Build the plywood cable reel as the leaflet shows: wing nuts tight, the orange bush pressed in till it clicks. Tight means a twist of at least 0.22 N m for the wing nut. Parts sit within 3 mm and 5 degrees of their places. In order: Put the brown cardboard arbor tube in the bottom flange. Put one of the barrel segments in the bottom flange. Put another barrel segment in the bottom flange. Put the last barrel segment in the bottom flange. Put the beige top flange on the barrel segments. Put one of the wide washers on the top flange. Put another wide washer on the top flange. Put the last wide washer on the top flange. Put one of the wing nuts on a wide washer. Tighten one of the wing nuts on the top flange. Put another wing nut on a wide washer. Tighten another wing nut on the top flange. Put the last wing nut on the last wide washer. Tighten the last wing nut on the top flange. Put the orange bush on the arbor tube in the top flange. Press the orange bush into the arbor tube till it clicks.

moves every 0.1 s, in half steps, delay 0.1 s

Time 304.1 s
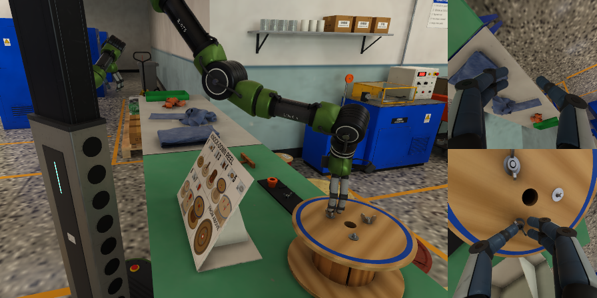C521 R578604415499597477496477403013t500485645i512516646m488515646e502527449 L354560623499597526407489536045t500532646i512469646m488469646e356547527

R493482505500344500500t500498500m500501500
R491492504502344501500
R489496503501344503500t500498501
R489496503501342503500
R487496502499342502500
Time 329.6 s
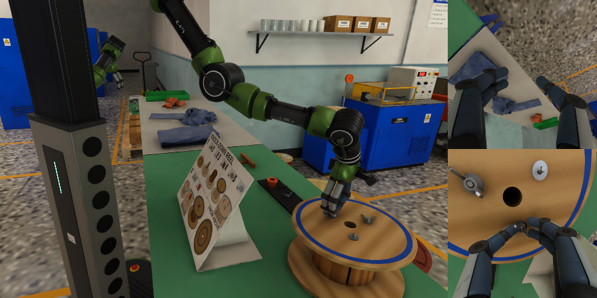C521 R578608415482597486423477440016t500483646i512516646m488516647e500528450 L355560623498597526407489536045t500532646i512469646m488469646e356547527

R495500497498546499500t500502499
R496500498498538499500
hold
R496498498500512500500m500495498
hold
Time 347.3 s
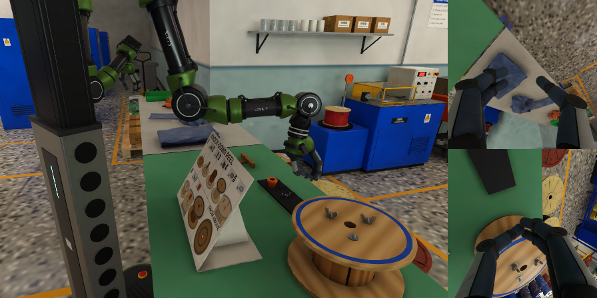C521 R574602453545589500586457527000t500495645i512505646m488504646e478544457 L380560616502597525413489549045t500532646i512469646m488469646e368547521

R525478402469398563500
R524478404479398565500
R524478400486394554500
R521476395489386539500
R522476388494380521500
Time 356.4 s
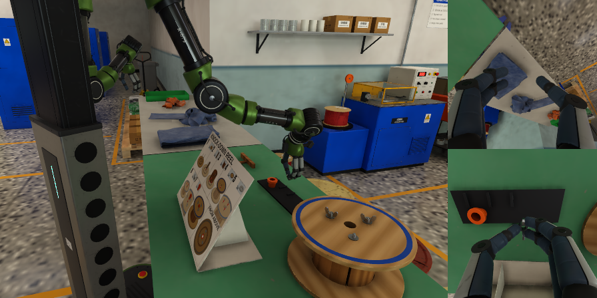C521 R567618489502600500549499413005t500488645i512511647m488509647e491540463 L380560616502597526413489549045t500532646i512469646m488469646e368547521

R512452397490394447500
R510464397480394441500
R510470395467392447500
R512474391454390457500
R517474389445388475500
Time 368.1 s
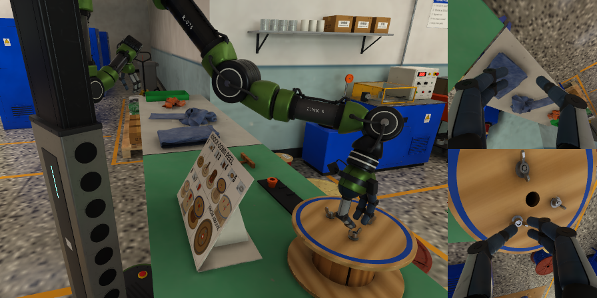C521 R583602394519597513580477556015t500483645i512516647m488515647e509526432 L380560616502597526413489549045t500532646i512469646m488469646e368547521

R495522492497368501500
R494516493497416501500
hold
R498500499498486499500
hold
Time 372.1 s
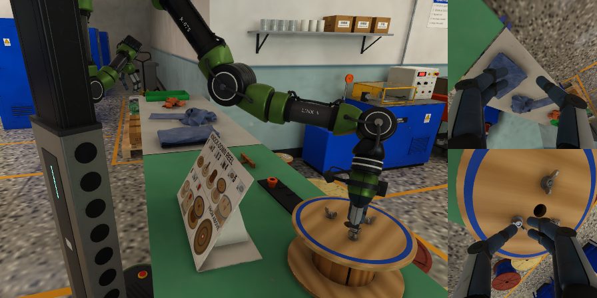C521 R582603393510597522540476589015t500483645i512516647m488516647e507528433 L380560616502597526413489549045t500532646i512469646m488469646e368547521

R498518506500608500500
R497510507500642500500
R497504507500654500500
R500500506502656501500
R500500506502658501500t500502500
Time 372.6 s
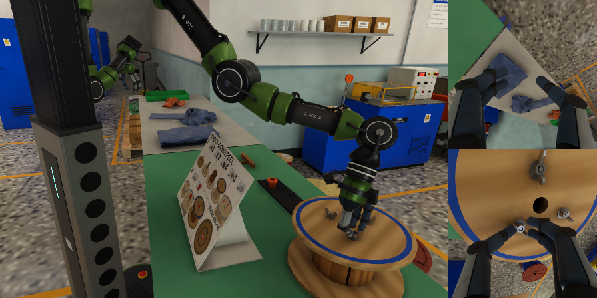C521 R583607394521597512581476553016t500482645i512516647m488516647e510525431 L380560616502597526413489549045t500532646i512469646m488469646e368547521

R503498503504658501500
R501498503503658503500
R504496500504658501500t500502500
R503498499504658501500
R503498497502658501500t500502500
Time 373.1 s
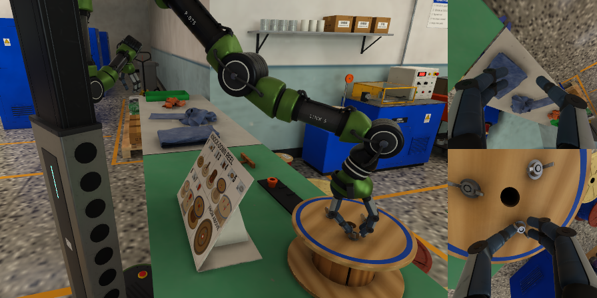C521 R584608394521597488584476452016t500483646i512516647m488516647e514520428 L380560616502597526413489549045t500532646i512469646m488469646e368547521

R501498496502658501500
R502498494503658499500
R500498494503658499500
R498496495505642498500
R496484499503560499500
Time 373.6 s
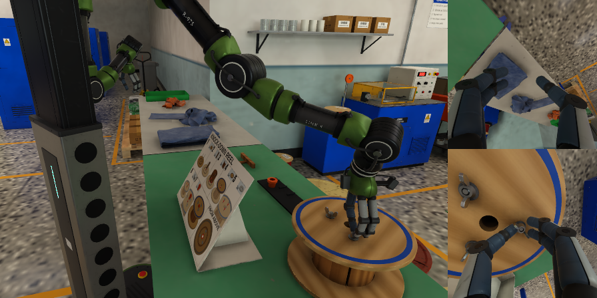C521 R585608393499597476495476403016t500483646i512516647m488516647e511522427 L380560616502597526413489549045t500532646i512469646m488469646e368547521

R495472502503466499500t500502499
R493466506500392500500m500499499
R493468508498358499500t500502499
R491476507500346500500t500499500
R489486506499344502500
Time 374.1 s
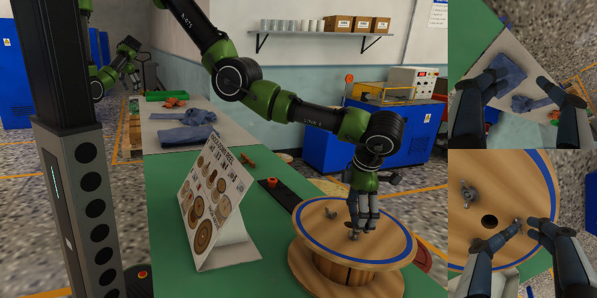C521 R584603393503597477509477403014t500485645i512516647m488515646e510523428 L380560616502597526413489549045t500532646i512469646m488469646e368547521

R490494505501344503500
R488498504499342502500
R489498502499342502500
R487496501499342502500
R487496499499342504500
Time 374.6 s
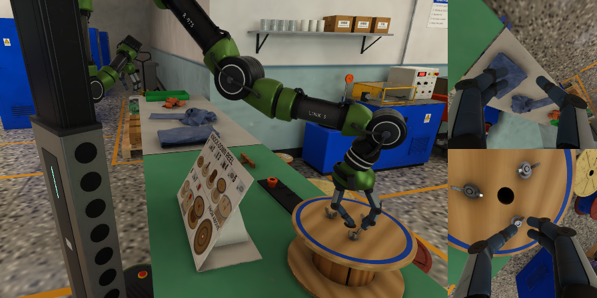C521 R584602394523597491590475464015t500484645i512516647m488515646e511523429 L380560616502597526413489549045t500532646i512469646m488469646e368547521

R488498498497342503500
R489498496497342501500
R491500495497342501500
R492512493497342501500
R495520492496350500500
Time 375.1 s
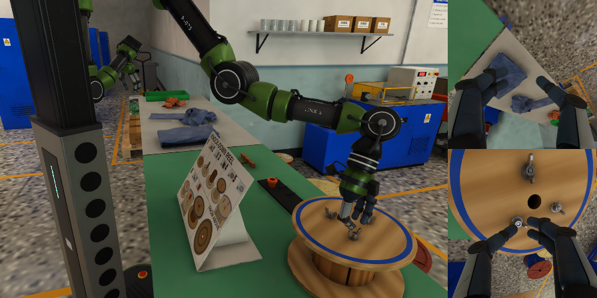C521 R582602394517597518565476572015t500483645i512516647m488515646e507527433 L380560616502597526413489549045t500532646i512469646m488469646e368547521

R494520493496392500500
R495516496496438500500
hold
hold
hold
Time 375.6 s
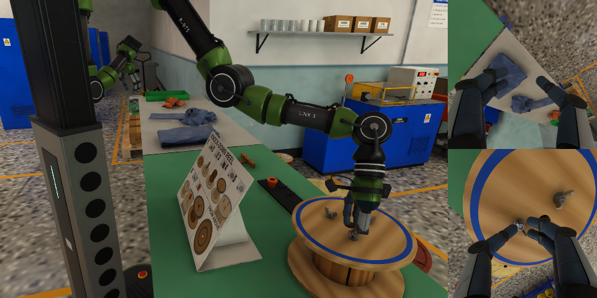C521 R582605393504597522515478596015t500484645i512516647m488515646e506528433 L380560616502597526413489549045t500532646i512469646m488469646e368547521

R496496500
hold
R497502501503528499500
R497510503503576499500
R498514506502618501500
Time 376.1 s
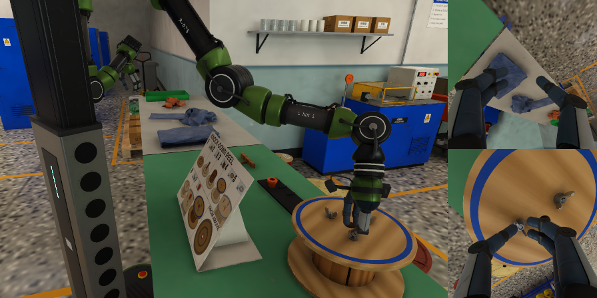C521 R582605393504597522517478596015t500484645i512516647m488515646e506529433 L380560616502597526413489549045t500532646i512469646m488469646e368547521

R498510506502644501500
R497504507501654503500
R500500506501656503500t500501500m500500501
R500498506501658503500
R501498503501658503500
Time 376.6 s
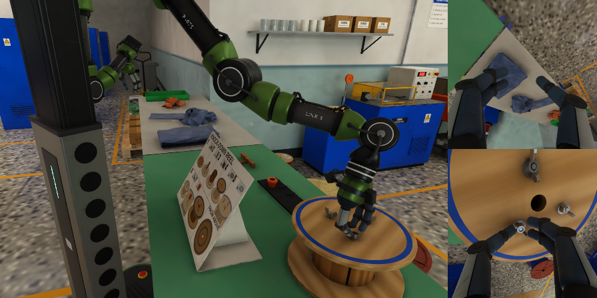C521 R583608394522597511587476543016t500482646i512516647m488516646e511524431 L380560616502597526413489549045t500532646i512469646m488469646e368547521

R501498503501658503500t500502500
R504496501501658503500
R503498499502658501500m500499499
R503498497504658501500t500502499
R503498497504658501500t500502499
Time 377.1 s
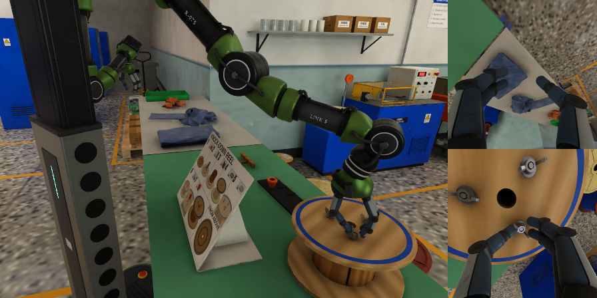C521 R584608394519597486578476442016t500483646i512516647m488516647e514520428 L380560616502597526413489549045t500532646i512469646m488469646e368547521

R502496494502658501500
R500498494503658499500
R498498493503658499500t500503499
R497490497503606499500
R497478501503512499500
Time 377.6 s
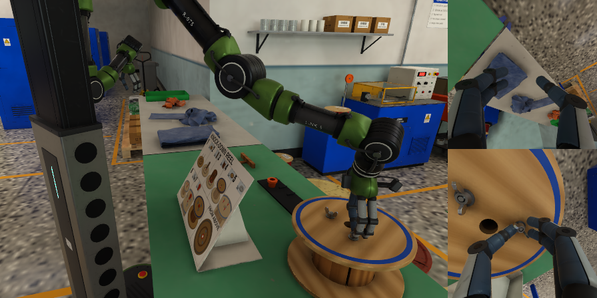C521 R584608393496597477483477404016t500483646i512516647m488516647e511522427 L380560616502597526413489549045t500532646i512469646m488469646e368547521

R494468504501424498500
R493466506499372497500
R491472507500350500500t500501500
R491482507500344500500t500499500
R489490506499342502500t500498501
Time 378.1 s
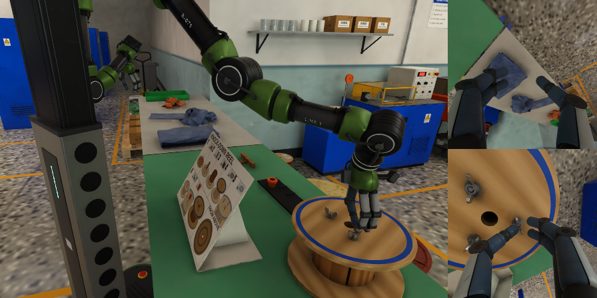C521 R584602393508597478529477407013t500485645i512516647m488515646e511523428 L380560616502597526413489549045t500532646i512469646m488469646e368547521

R487496506499342502500
R488496504499342502500
R487498501499344502500
R487498499499344502500
R488498498499342502500
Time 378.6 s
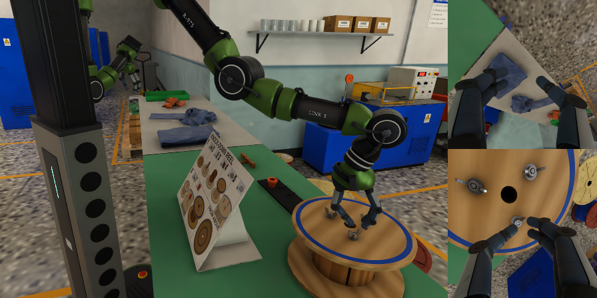C521 R583602394524597494593476473015t500484646i512516647m488515646e511523429 L380560616502597526413489549045t500532646i512469646m488469646e368547521

R489496496497342501500
R491496495497342501500
R491504495497342501500
R494518493497342501500
R494528493496394500500
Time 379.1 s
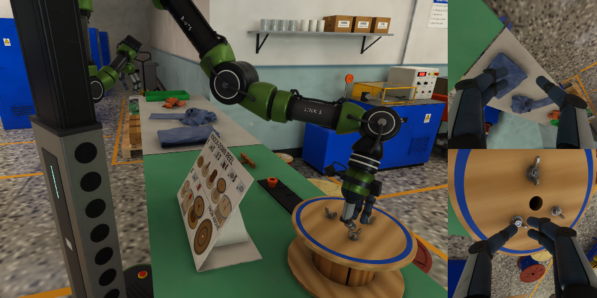C521 R582602394517597518566475571015t500484646i512516647m488515646e508527432 L380560616502597526413489549045t500532646i512469646m488469646e368547521

R494530498497488501500
R494524504498576499500
R497514507500628500500
R496508509500650500500
R500502506501656503500
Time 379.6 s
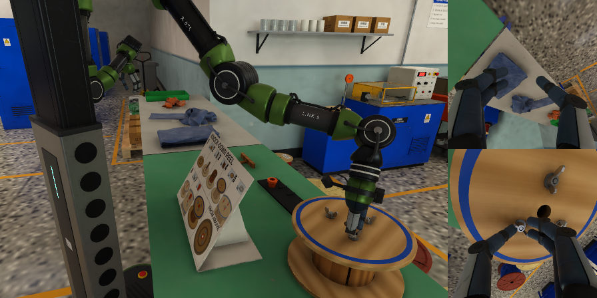C521 R582607394515597518561476576016t500483646i512516647m488516646e509526432 L380560616502597526413489549045t500532646i512469646m488469646e368547521

R500500506501658503500t500501499
R503498503501658503500
R501498503501658503500
R504496501501658503500
R503496499504658501500t500502499
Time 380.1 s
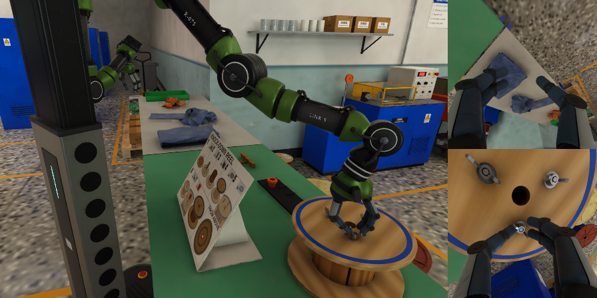C521 R583608394523597495595476481016t500482645i512516647m488516646e513521429 L380560616502597526413489549045t500532646i512469646m488469646e368547521

R503496497504658501500t500502500
R501496496502658501500
R501498496502658501500i500499500
R500498496503658499500t500505498i500496499m500497499
R498498493503658499500t500508497i500494498m500494498
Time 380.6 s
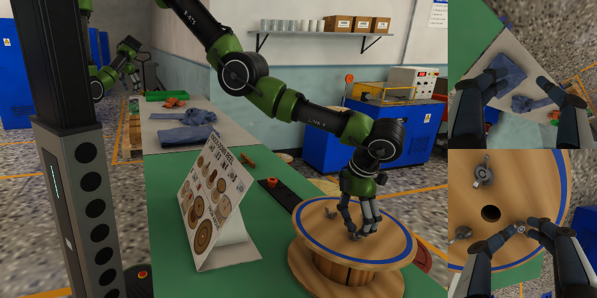C521 R584608394506597477526477406016t500482646i512516647m488516647e513520427 L380560616502597526413489549045t500532646i512469646m488469646e368547521

R497490497503606499500t500506497i500496498m500495498
R496478500503512499500t500504499i500498499m500496499
R494468504501424498500t500501500i500501501m500499500
R493466506501372498500
R493472508500350500500t500496501i500504501m500504501
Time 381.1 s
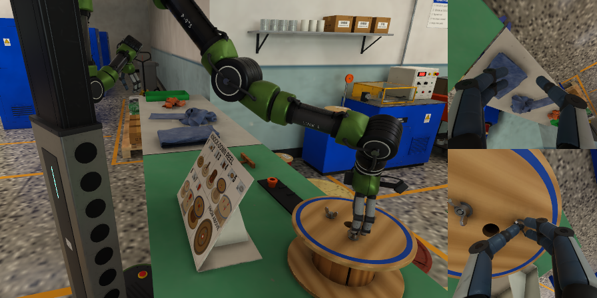C521 R584605393496597478479478405007t500487644i512511645m488512645e510524428 L380560616502597526413489549045t500532646i512469646m488469646e368547521

R491482507500344500500i500504501m500503501
R489490506499342502500t500497501
R487496506499342502500
R488496504499342502500
R487498501499344502500
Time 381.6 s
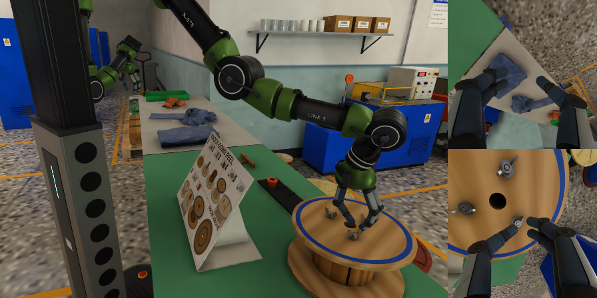C521 R584602394519597485573476436015t500483645i512515647m488515646e511523429 L380560616502597526413489549045t500532646i512469646m488469646e368547521

R487498499499344502500
R488498498499342502500
R489496496499342502500
R490496494497342501500
R492504493497342501500
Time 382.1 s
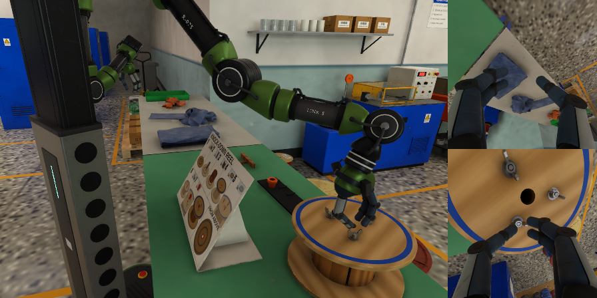C521 R583602394523597510590475536015t500483645i512516647m488515646e510525431 L380560616502597526413489549045t500532646i512469646m488469646e368547521

R494518493496342500500
R495522492496368500500
R496518494496414500500
hold
hold
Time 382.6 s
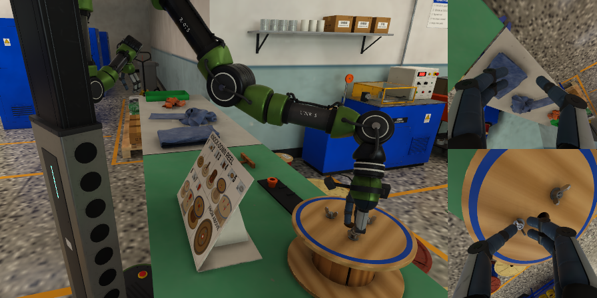C521 R582605393505597523521477595015t500483645i512516647m488515646e506528433 L380560616502597526413489549045t500532646i512469646m488469646e368547521

hold
R496498500501500498500
hold
hold
R497506503500550500500
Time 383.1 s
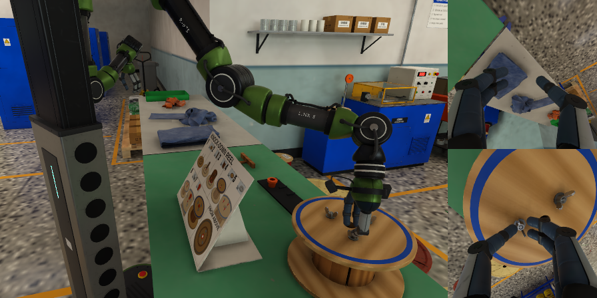C521 R582606393504597522515477596015t500483645i512516647m488515646e506529433 L380560616502597526413489549045t500532646i512469646m488469646e368547521

R498514506502598501500
R499514508500636500500
R500508506499650502500
R497504507499656502500
R500500506501658503500
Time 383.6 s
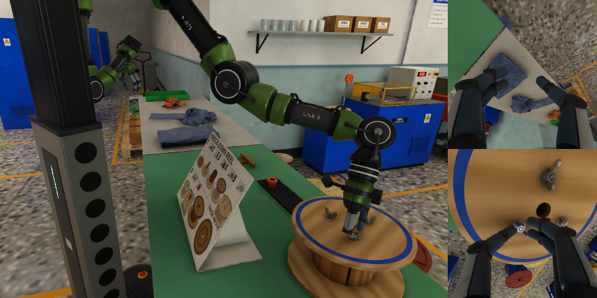C521 R582608394519597515575476562016t500483645i512516647m488516647e511524431 L380560616502597526413489549045t500532646i512469646m488469646e368547521

R500498504501658503500
R501496503501658503500
R504496501501656503500t500502500
R502498501502658501500
R503498499502658501500
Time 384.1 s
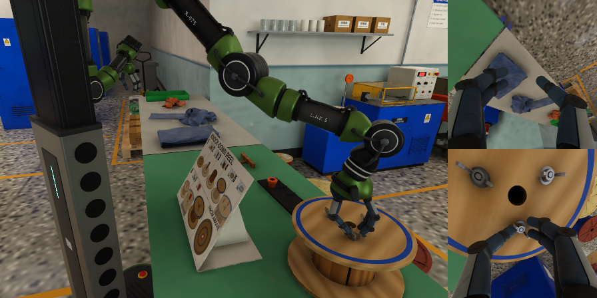C521 R583608394522597493593477471016t500482646i512516647m488516647e514520429 L380560616502597526413489549045t500532646i512469646m488469646e368547521

R503498497502658501500
R501498496502658501500
R502498494503658499500
R500498494503658499500
R498496493503642499500t500502500
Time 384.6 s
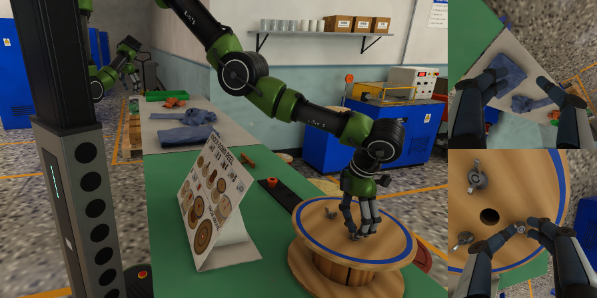C521 R584608393503597477516477404016t500483646i512516647m488516647e513520427 L380560616502597526413489549045t500532646i512469646m488469646e368547521

R496484499503560499500
R495472502503466499500t500503499
R493466506501392498500
R493468508501358498500
R490478509500346500500t500499500
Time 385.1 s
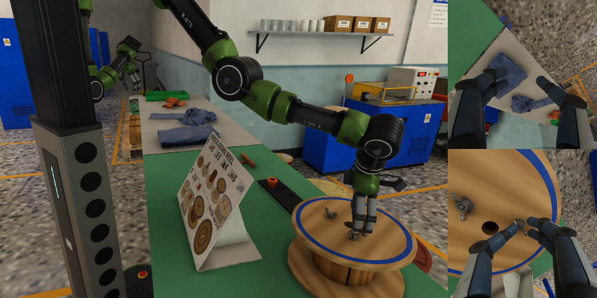C521 R584605393498597477488477403014t500485645i512516647m488516647e510523428 L380560616502597526413489549045t500532646i512469646m488469646e368547521

R491486507500344500500
R489492506501344503500
R488496504501344503500
R489496502499342502500
R487498499499342502500
